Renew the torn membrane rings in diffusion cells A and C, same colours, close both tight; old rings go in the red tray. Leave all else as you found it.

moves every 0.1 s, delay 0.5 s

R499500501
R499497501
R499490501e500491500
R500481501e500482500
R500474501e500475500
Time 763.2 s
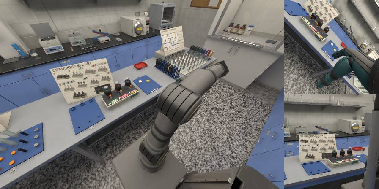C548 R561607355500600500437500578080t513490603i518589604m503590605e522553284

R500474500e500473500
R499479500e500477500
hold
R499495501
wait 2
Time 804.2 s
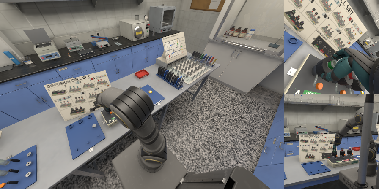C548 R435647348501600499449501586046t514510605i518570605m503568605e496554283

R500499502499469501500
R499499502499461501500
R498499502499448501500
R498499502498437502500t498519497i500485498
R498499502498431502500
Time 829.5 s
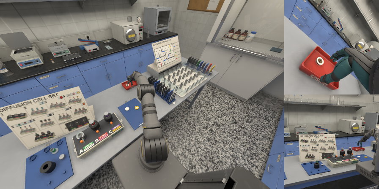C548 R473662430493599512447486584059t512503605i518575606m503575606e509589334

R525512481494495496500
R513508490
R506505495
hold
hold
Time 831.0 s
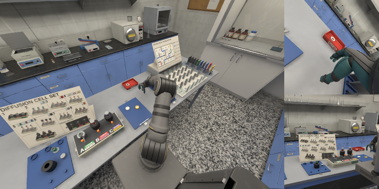C548 R497667411500600500438500578059t512503605i518575606m503575606e525579327

B480558499
B482552499
B485544499
B489533499
B493521499
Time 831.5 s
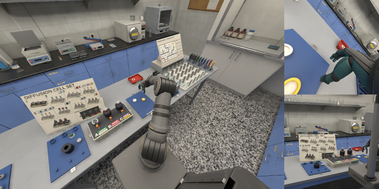C548 R497667412500600500438500579059t512503605i518575606m503575606e525579327

hold
hold
hold
hold
hold
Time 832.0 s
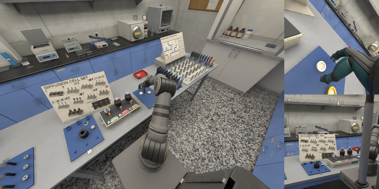C547 R498667412500600501438500579059t512503605i518575606m503575606e526579327

hold
R499501500i500502500m500499500
R496506500500499500500t500505500i500498500m500495500
R493512499
R493515500m500495500
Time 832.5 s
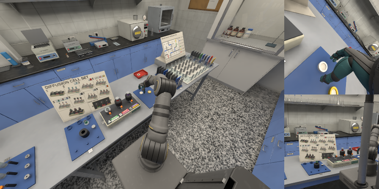C548 R497667411500600500438500579059t512503605i518575606m503575606e525579326

R496515500t500504500i500498500m500495500
R498511500t500504500i500498500m500495500
R500507500t500504500m500494500
R500504500t500504500i500498500m500494500
Rt500504500i500498500m500494500
Rt500504500m500494500
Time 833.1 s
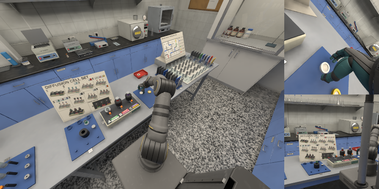C548 R495671411500600500437500578050t512508605i518573606m503569606e525582328

Rt500504500i500498500m500494500
Rt500504500i500497500m500494500
Rt500504500m500494500
Rt500499500i500496500m500499500
Ri500495500m500500499
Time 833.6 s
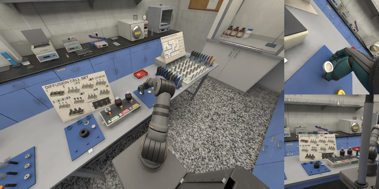C548 R495673411500600500437500578039t513514605i517571606m503560606e525583329

Ri500495500
Ri500493499
Ri500493500
Ri500493500
Ri500495500
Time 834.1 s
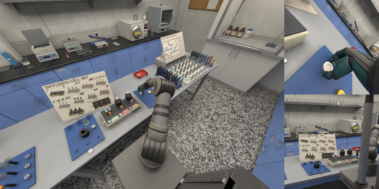C548 R495673411500600501437500578035t513514605i517567606m503557606e525583329

Ri500493500
Rt500503500i500497500
Rt501509499i500495499m500498500
Rt501514498i500493498m500496499
Rt501516497i500491497m500495499
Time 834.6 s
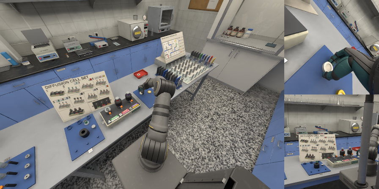C548 R495673411500600500437500578031t513514605i517558606m503558605e525583329

R500499500499499500500
R499493500499496500500t501516496i499488496m501494498
R499485500500493500500t501516497
R498470498500491500500
R497458496500490500500
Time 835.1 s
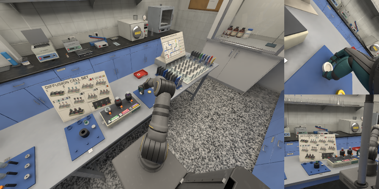C548 R495673411500600500437500578028t513516605i518556606m503556605e525583329

R492447492500490500500
R487441487500489500500
R481440481500489500500
R475442476499489500500
R470448470499490500500
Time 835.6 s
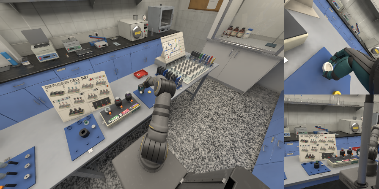C548 R495665411500600500431500572027t512516605i517555605m504556605e525580327

R465453465499490500500
R461460461500490500500
R458466458500489500500
R456472456499489500500
R454478454499489500500
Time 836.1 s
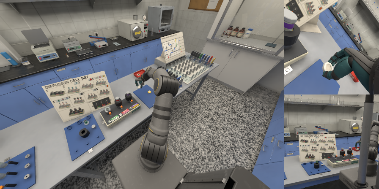C548 R488644404500600500421500562027t512516605i517555605m504556605e522568317

R453484454499489500500
R453489453499489500500
R452494452499490500500
R452500452500490500500
R452506452500490500500
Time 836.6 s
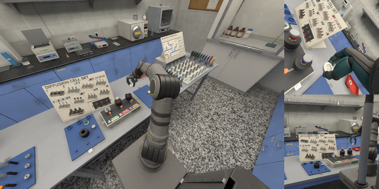C548 R470628385500600500412500548027t512516605i517555605m504556605e517558304

R453512453500489500500t502516496i500490497
R455520455499489501500
R459528458499489501500
R466536465499489500500
R474540474500490500500
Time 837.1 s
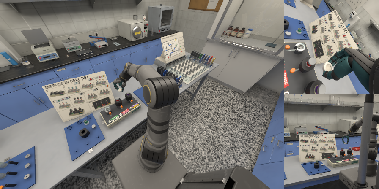C548 R451626365501600501406500535027t512516605i517555605m504556605e511554294

R483536484500490500500
R492529491500490501500
R497517497
R499508499500496500500
hold
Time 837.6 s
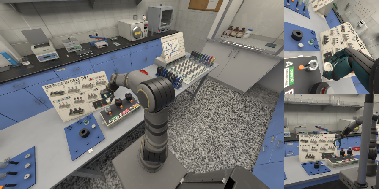C548 R435637349500600500402500520027t513516604i518555605m504556605e508555296

hold
hold
R500503501
R499506502
R499507502
